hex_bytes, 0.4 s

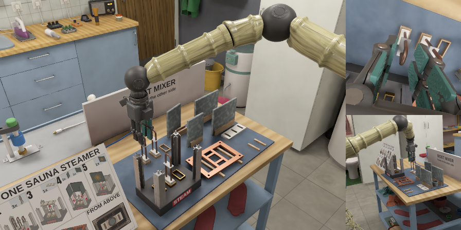R -121 653 873, 0 100 0, 73 0 69, 28. Camera 788, -1 54 84, 100 2 0

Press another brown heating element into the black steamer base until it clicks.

805800918800800800BFF
